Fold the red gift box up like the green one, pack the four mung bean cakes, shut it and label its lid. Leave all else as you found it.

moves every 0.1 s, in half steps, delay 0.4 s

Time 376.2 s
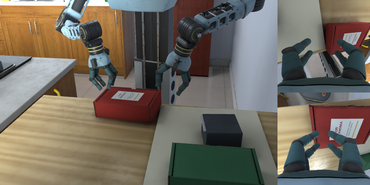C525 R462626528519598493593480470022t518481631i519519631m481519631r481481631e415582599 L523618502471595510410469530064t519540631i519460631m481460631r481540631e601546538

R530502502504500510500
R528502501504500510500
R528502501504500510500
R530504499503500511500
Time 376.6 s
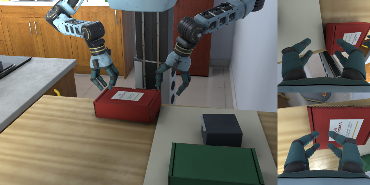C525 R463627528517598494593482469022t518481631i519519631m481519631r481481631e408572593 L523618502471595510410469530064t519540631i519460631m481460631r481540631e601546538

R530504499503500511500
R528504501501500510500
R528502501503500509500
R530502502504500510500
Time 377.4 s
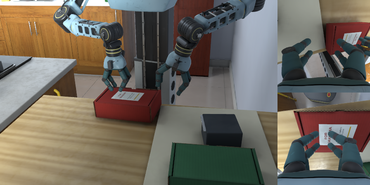C525 R474628528504600499595496468022t518481631i519519631m481519631r481481631e419572585 L524618502471595510410469530064t519540631i519460631m481460631r481540631e601546538

R500530503
R500528503
R500520503
R497514503i500502500
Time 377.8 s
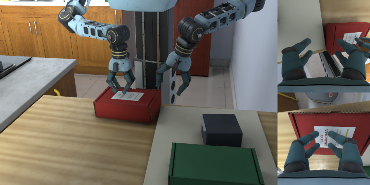C525 R477631527499600500595501468022t518481631i519519631m481519631r481481631e424572582 L524618502471595510410469530064t519540631i519460631m481460631r481540631e601546538

R494504500m500503502
R490494487i500503501
R488490479i500503501m500504503
R489502477
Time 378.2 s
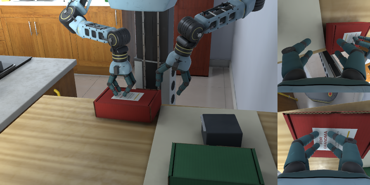C525 R478634527500600499595500468020t518481631i519517630m481517629r481481631e425573583 L524618503471595510410469530064t519540631i519460631m481460631r481540631e601546538

R492512486m500501501
R494520494i500499500
Rm500499500
R494510500t500501500
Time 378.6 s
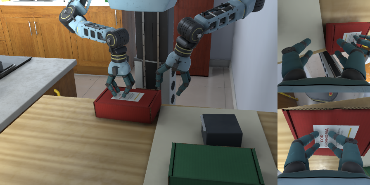C525 R477633525500600500595500468023t518481631i519519631m481520632r481481631e425572582 L523618502471595510410469530064t519540631i519460631m481460631r481540631e601546538

R499500496i500501501 L496502496
R516494490
R537490487
R557490484
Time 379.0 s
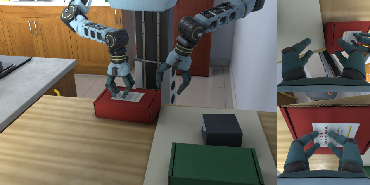C525 R477633524500600500595499469022t519480631i519518631m481519631r481481631e427571581 L524617503471595510410469531064t519540631i519460631m481460631r481540631e601546538

R564494486
R553506488
R534516492
R514522497
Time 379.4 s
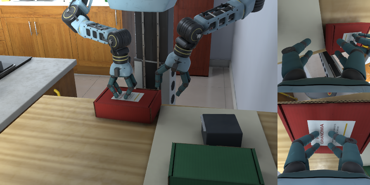C525 R480633521500600500595500468021t519481631i519519631m481519632r481481631e429571580 L523618502471595510410469530064t519540631i519460631m481460631r481540631e601546538

R504520502m500501500
R500514503i500504501m500502500
R503506506t500501500i500505501
R507496519m500503500
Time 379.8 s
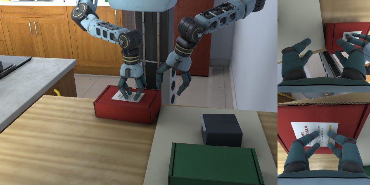C525 R489633519499600500595501468019t519481631i519516630m481518631r481481631e439569577 L524618502471595510410469530064t519540631i519460631m481460631r481540631e601546538

R511494531i500506502
R508506531m500503501
R502516523i500504501
R500522514
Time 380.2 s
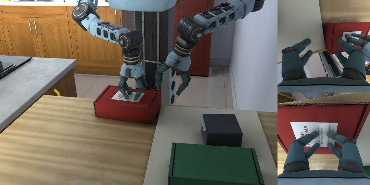C525 R489633519499600501595501469019t519480631i519516630m481517631r481481631e441568576 L523618502471595510410469530064t519540631i519460631m481460631r481540631e601546538

hold
R497510508i500504502
R496492507m500503502
R496466507
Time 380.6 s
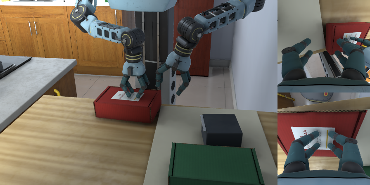C525 R491633522500600499595499468021t519481631i519519631m481518630r481481631e438570578 L523618502471595510410469530064t519540631i519460631m481460631r481540631e601546538

R497446506i500503502m500503502e488480487
R498454504i500499500m500499500
Ri500497499
hold
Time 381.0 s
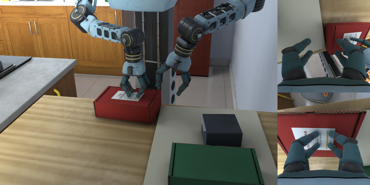C525 R491632523500600499595500468023t519481631i519521631m481520631r481481631e438571578 L523618502471595510410469530064t519540631i519460631m481460631r481540631e601546538

hold
R466486513t500497500i500501499m500501499r500498500
R430472525t500486500i500513500m500514500r500486500
R403462535t500479500i500520500m500520500r500479500
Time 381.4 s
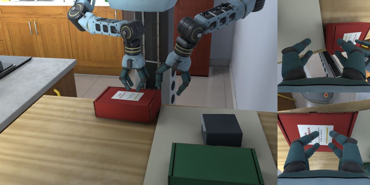C525 R491626523500600500595500468023t519481631i519521632m481520632r481481631e436568577 L523618502471595510410469530064t519540631i519460631m481460631r481540631e601546538

R397462537m500518500
R397462537
R400462537
R400460535
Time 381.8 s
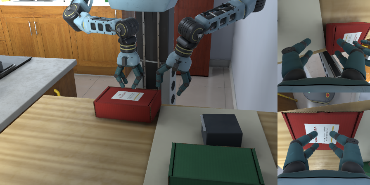C525 R484623525500600500595500468035t519474631i519525631m481525631r481475631e430569578 L524618502471595510410469530064t519540631i519460631m481460631r481540631e601546538

R406462535
R433474525
R464488515
hold
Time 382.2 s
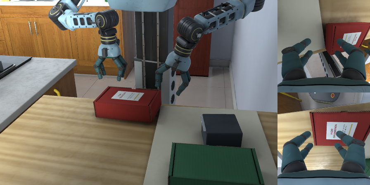C525 R466616531500600499595500468063t519460631i519539631m481539631r481461631e414569585 L523618502471595510410469530064t519540631i519460631m481460631r481540631e601546538

hold
hold
hold
hold
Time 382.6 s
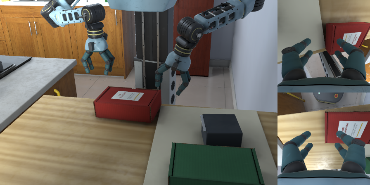C525 R455612535500600499595500468063t519460631i519539631m481540631r481460631e404567591 L523618502471595510410469530064t519540631i519460631m481460631r481540631e601546538

hold
hold
R500498503
hold
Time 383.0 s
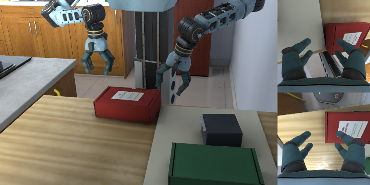C525 R455612535500600500595500468063t519460631i519539631m481540631r481460631e404567591 L523618502471595510410469530064t519540631i519460631m481460631r481540631e601546538

hold
hold
hold
hold
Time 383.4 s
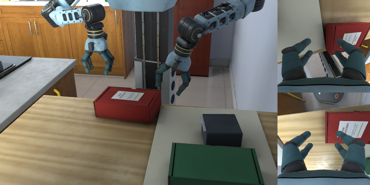C525 R455612535500600500595500468063t519460631i519539631m481540631r481460631e404567591 L523618502471595510410469530064t519540631i519460631m481460631r481540631e601546538

hold
hold
hold
hold
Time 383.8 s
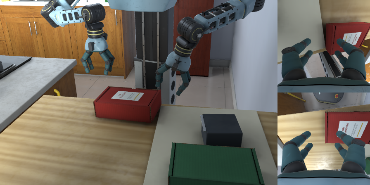C525 R455612535500600500595500468063t519460631i519539631m481540631r481460631e404567591 L523618502471595510410469530064t519540631i519460631m481460631r481540631e601546538

done
